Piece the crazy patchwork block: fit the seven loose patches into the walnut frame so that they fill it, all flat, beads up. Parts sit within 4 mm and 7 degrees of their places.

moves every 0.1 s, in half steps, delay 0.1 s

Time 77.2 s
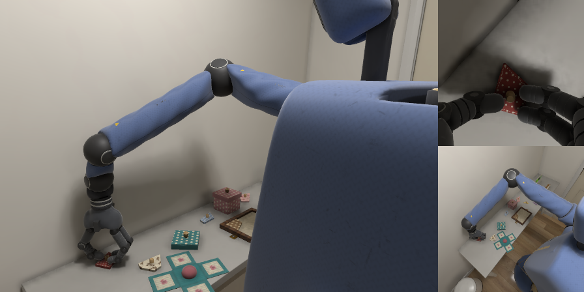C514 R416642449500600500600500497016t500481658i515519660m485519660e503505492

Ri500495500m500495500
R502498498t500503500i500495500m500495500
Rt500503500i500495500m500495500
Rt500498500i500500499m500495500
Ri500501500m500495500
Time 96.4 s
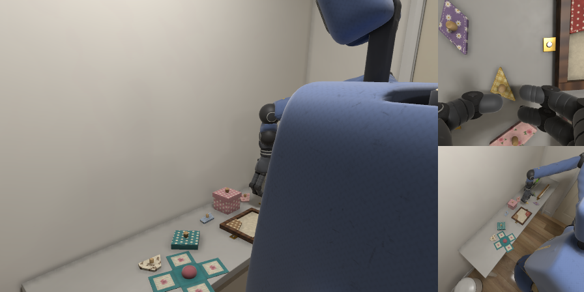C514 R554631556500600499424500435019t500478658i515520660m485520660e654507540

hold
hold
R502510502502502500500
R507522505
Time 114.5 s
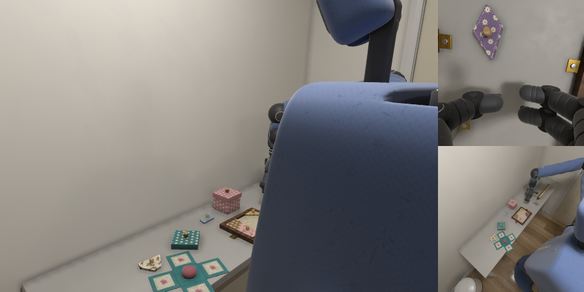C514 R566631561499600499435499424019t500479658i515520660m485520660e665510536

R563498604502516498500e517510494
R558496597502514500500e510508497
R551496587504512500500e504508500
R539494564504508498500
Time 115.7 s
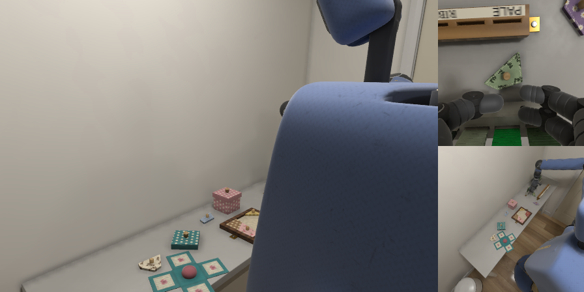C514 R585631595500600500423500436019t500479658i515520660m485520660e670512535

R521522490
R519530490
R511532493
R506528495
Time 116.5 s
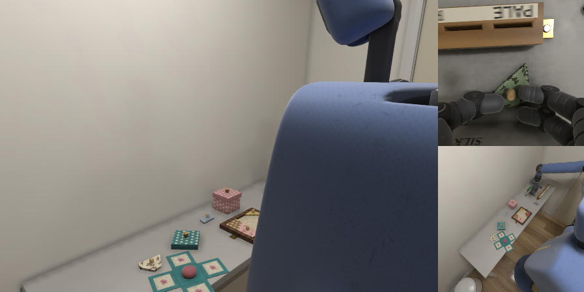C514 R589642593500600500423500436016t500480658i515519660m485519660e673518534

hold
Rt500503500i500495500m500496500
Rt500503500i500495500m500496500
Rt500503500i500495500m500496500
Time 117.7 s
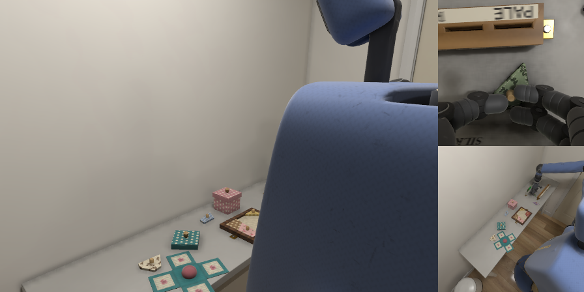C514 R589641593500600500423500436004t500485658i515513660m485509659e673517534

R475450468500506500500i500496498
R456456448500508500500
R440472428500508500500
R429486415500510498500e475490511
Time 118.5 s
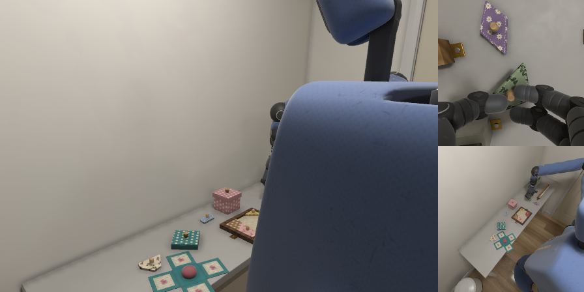C514 R566631565500600501416501446004t500485658i515513660m485509659e666511536

R424498405498512500500e446500522
R422496408498510502500e440498520
R422496408498510502500e432494519
R424498405498512500500e426496520
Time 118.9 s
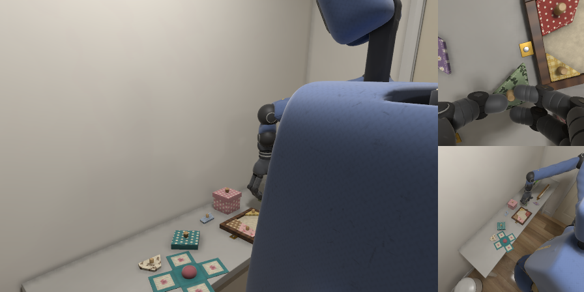C514 R549631545500600501411501454004t500485658i515513660m485509659e653509541

R424498407498512500500e424500520
R429502413498510502500e423502516
R436506422498510502500e429504513
R454516440498508502500
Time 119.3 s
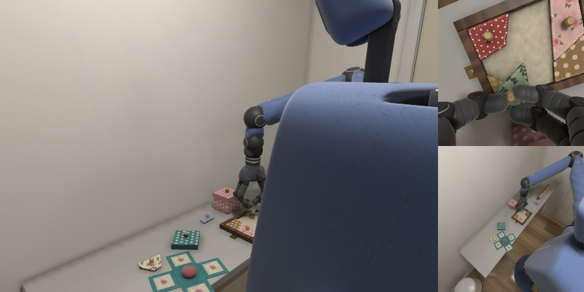C514 R534632526500600501408500462004t500485658i515513660m485509659e634508544

R472522465
R488518483500502500500
R495512492
hold
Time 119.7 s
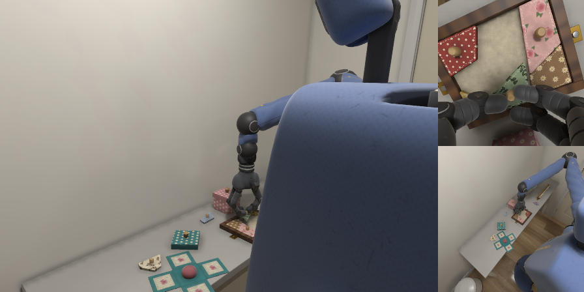C514 R528636519500600501406501465004t500485658i515513660m485509659e624510546

hold
R500498498
hold
hold
hold
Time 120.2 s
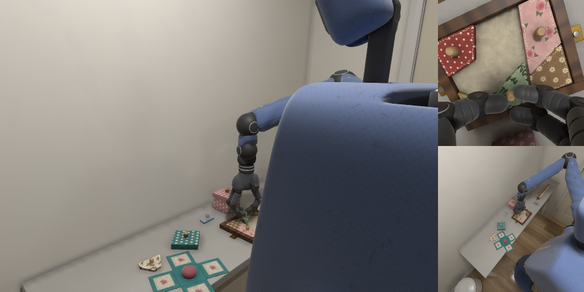C514 R528637519500600500406500465004t500485658i515513660m485509659e624511547

R498498496500502500500
R498502496
R500506498
R500508498
R498506498
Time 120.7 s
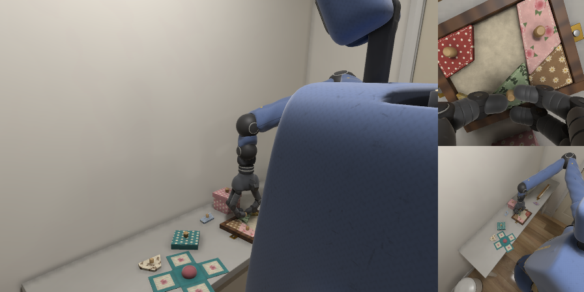C514 R528638519500600500406500466004t500485658i515513660m485509659e623511547

R496504498
R496504498
R496504498
R498504498
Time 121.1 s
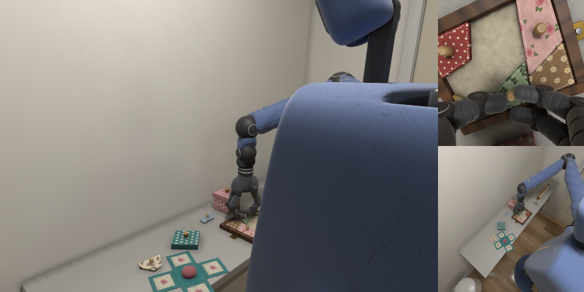C514 R528640519500600500406500466004t500485658i515513660m485509659e623513547

R498502498
R500496498
R500496498
hold
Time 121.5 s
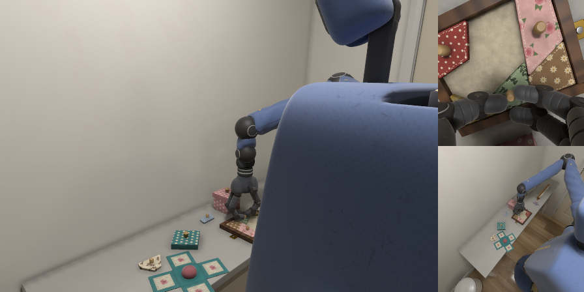C514 R527640519500600500406500466004t500484658i515513660m485509659e622513547

hold
hold
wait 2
R500498498i500497499
Rt500501500i500499500
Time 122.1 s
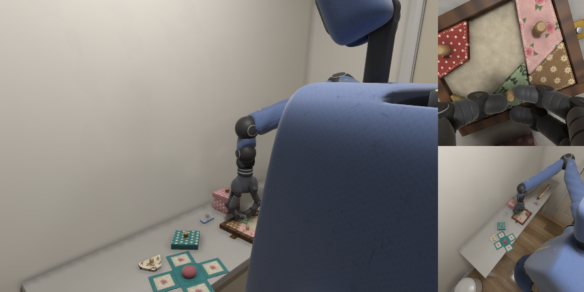C514 R527640519500600500406500466004t500484658i515512660m485509659e622513547

Rt500499500i500501500m500501500
Rt500498500i500502500m500503500
Rt500496500i500504500m500504500
Rt500496500i500504500m500504500
Rt500498500m500505500
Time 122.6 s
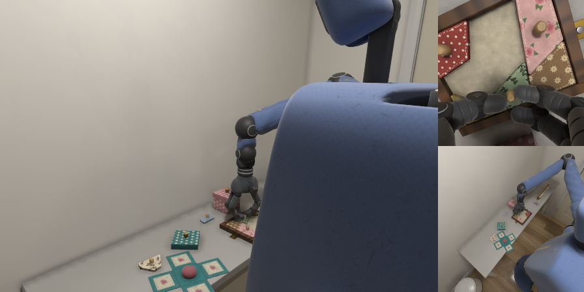C514 R527640519500600500406500466008t500483659i515514660m485512659e622513547

Rm500504501
Rt500498500i500503500m500506501
R500488498i500503500
R496476498500498500500
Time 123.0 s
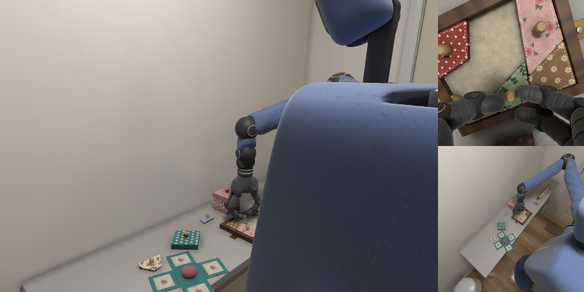C514 R527640519500600500406500466014t500480658i515518660m485517659e622513547

R486458497500490500500
R470440497500478500500
R442428500500456500500e461454492
R418432500500438500500e432446489
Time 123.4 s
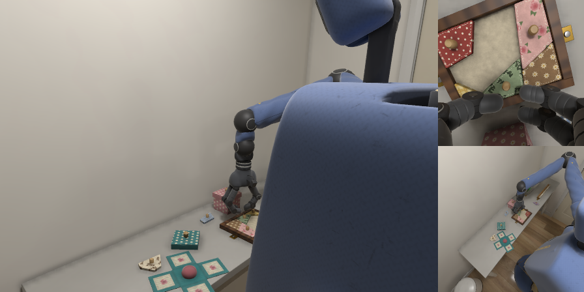C514 R524632519500600500409500458019t500479659i515520660m485520660e621508546

R400450500500424498500
R394474501500418498500
R394502501500418500500e398492490
R401524500500424502500e402504490
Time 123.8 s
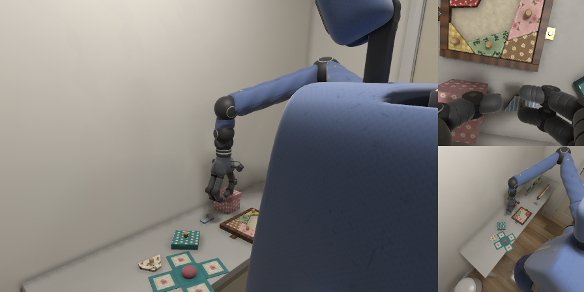C514 R503621520500600500445500416019t500478659i515520660m485520660e602499544

R422536500500438502500e419516492
R446538500502456502500
R472530499502478502500
R492516497502492502500
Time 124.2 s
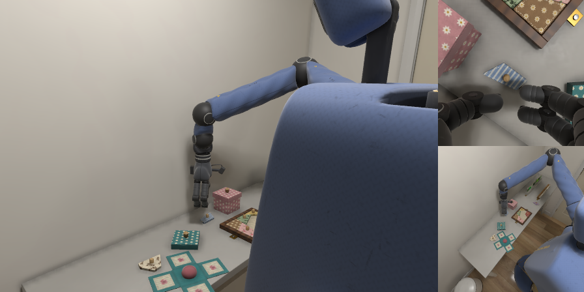C514 R486628520501600499489499401019t500478659i515520660m485520660e583500541

R500506498
hold
hold
R498498496
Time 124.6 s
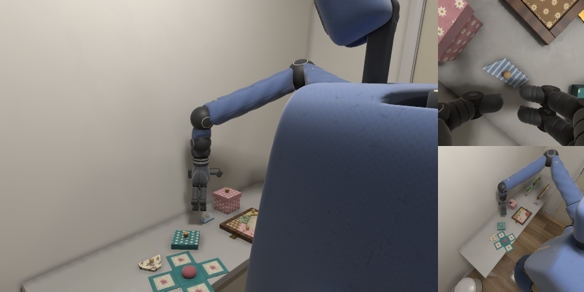C514 R485631520500600500493500400019t500478659i515520660m485520660e582502541

hold
hold
R512510503
R525522507500502500500
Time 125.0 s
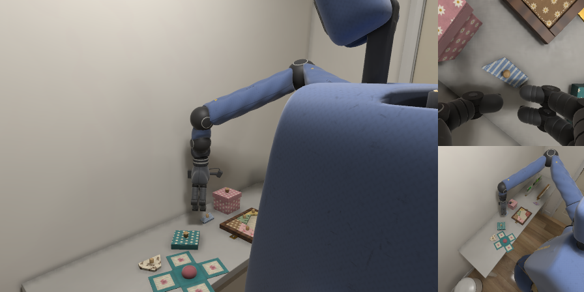C514 R484631520500600500493500400019t500478659i515520660m485520660e582502541

R525530507
R517532504
R506530499
R502524498t500502500i500499500
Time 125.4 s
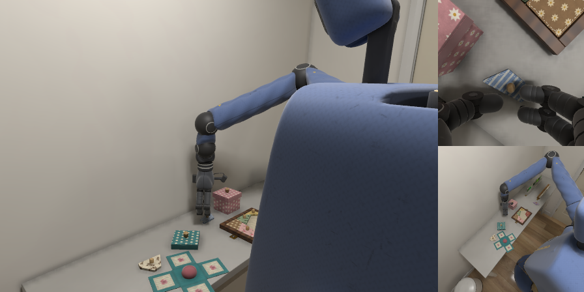C514 R489637522500600500492500400019t500478659i515520660m485520660e585506543

R500516496t500503499i500498499m500499499e496510502
R500510496t500505500i500496500m500497500
Rt500505500i500495499m500495500
Ri500495500
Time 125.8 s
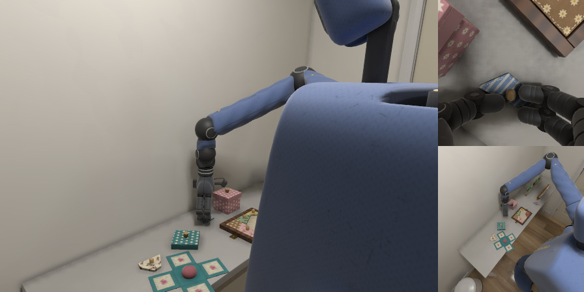C514 R489642522500600500492500400015t500481658i515518660m485519659e584508544

Rt500503500i500495500m500495500
Rt500503500i500495500m500495500
Rt500498500i500500499m500495500
Rt500498500i500501500m500495501
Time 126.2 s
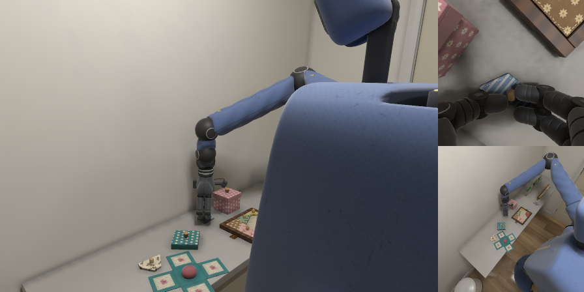C514 R489642522500600500492500400006t500485659i515513660m485513660e584508544

Rm500495501
Rt500502500i500499500m500500499
Rt500504499i500497499m500500499
R500496498
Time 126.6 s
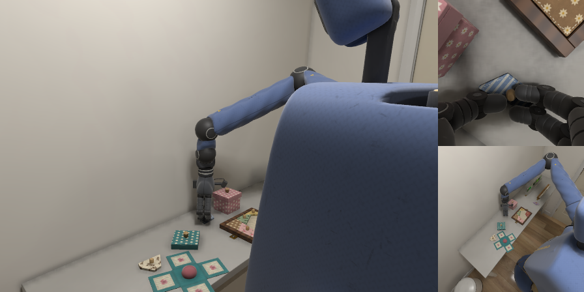C514 R489642522500600500492500400005t500483659i515514660m485508660e584508544

R500488498i500497499
R502476496
R508460481i500496499
R518450464500502500500m500499500
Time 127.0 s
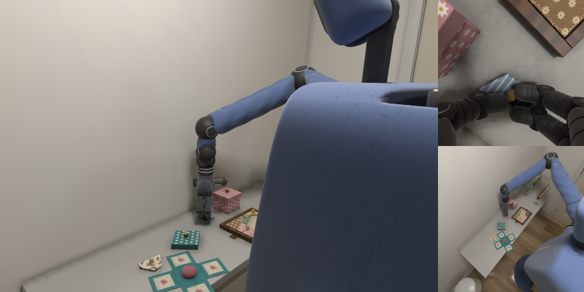C514 R489640522500600500492500400003t500485659i515514660m485509660e585507544

R541456448500504500500e534474498
R564472437500504500500e546482501
R587488443500504500500e567494507
R604494455498506498500e585502509
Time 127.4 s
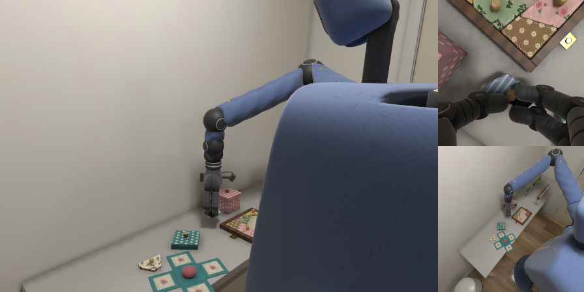C514 R498631512499600501490501400003t500485659i515513661m485508660e592501543

R614498470498506498500e599506508
R617500482498504498500e611508505
R609502485498504498500e607512501
R599508484500506498500e594514498
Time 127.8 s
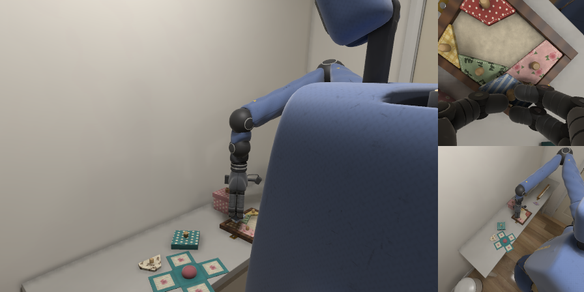C514 R522631505499600500486500401003t500485659i515513661m485508660e613501545

R571516485500504498500e564518499
R545522485
R519520492
R504514496
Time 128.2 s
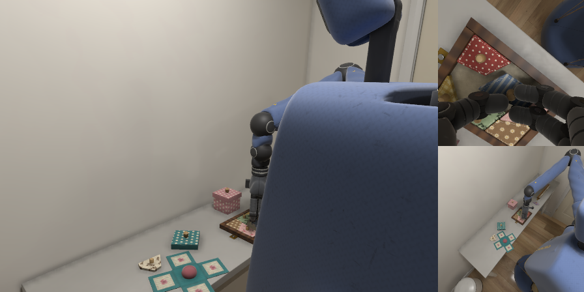C514 R539635502499600500484500401003t500485659i515513661m485508660e628504545

R500506498
hold
hold
hold
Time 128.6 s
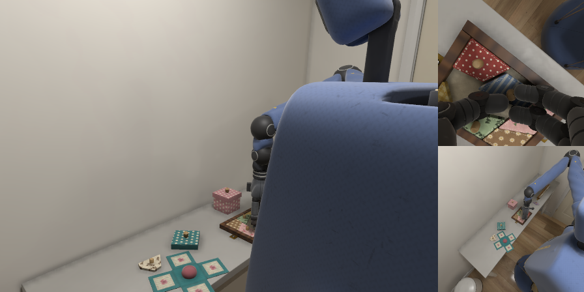C514 R540637502500600500484500401003t500485659i515513661m485508660e628506545

R500498496500502500500
R498498496500504500500
R498500496500504500500
R500502496
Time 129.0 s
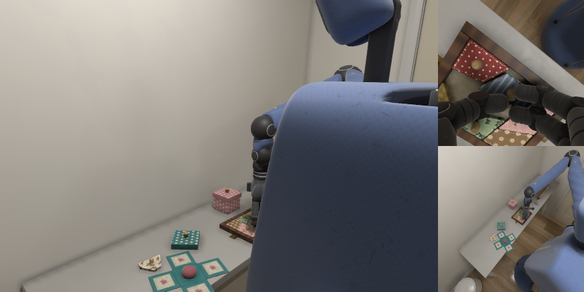C514 R540637502499600500482500402003t500485659i515513661m485508660e628506545

R500506498
R500506498
R502506496
R503504492
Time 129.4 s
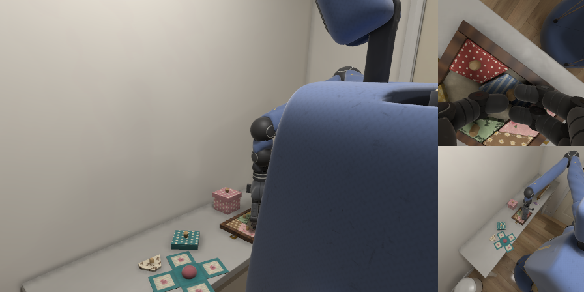C514 R540639502500600500481500402003t500485659i515513661m485508660e627507546

R505502489
R503502492
R502502496
R500504496
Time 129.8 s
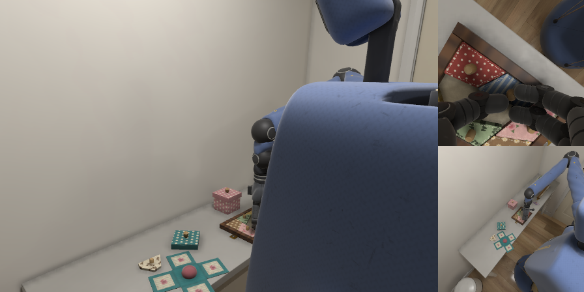C514 R541640501499600500481500402003t500485659i515513661m485508660e627508546

R500504496
R500496498
hold
hold
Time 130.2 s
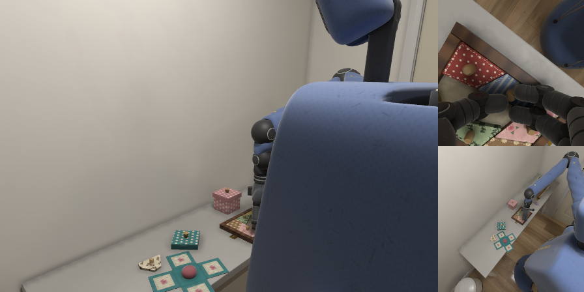C514 R541640501500600500481500402003t500485659i515513661m485508660e627509546

hold
hold
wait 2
R500498496502500498500i500497498
Rt500501500i500499500
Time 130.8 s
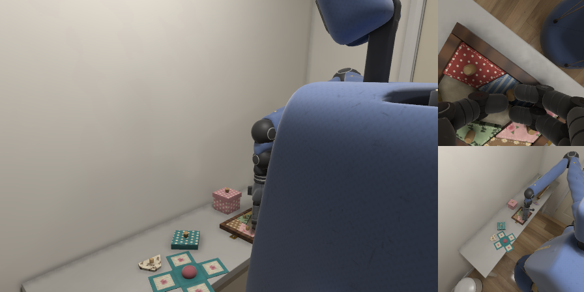C514 R541640501499600500481500402003t500485659i515513661m485508660e627509546

Rt500499500i500501500m500501500
R500498498t500498500i500502500m500503500
Rt500496500i500504500m500504500
Rt500495500i500505500m500505500
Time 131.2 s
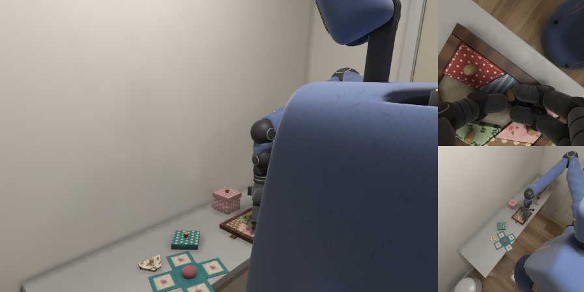C514 R541640501500600500481500402006t500484659i515514661m485510659e626508546

Rt500497500i500503500m500505500
Rt500499500m500506501
hold
Rt500501500
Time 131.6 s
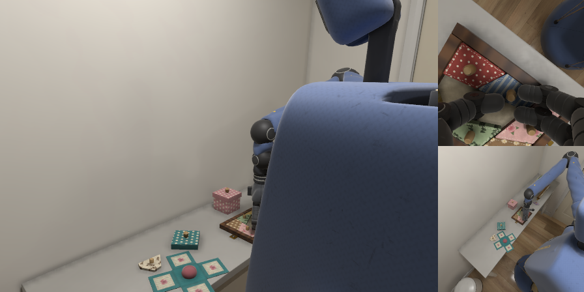C514 R541640501500600500481500402014t500480659i515518661m485516660e626509546

R500496498t500498500i500502500m500504500
R500488498
R498476496500498500500
R485462488500488500500i500501499
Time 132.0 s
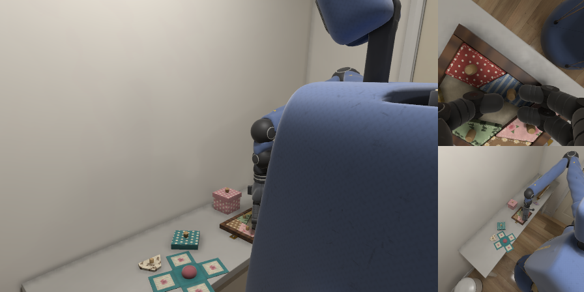C514 R541639501500600500482500402018t500479659i515519661m485520660e626508546

R467454477500472500500
R442466462500448500500e431470497
R420482446500428500500e395474497
R403492436500414500500
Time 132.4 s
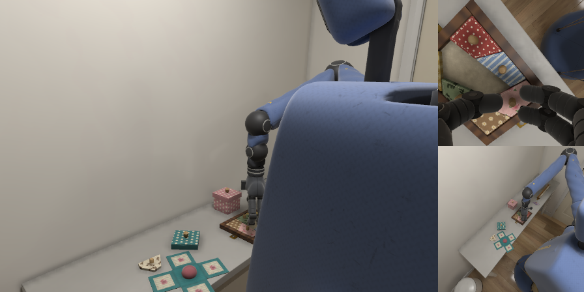C514 R531631495500600500511500401019t500478659i515520660m485520660e618502545

R398498432500408498500
R396498430500404500500e365492482
R396498430498404500500e373490475
R396498430498404500500e376492469
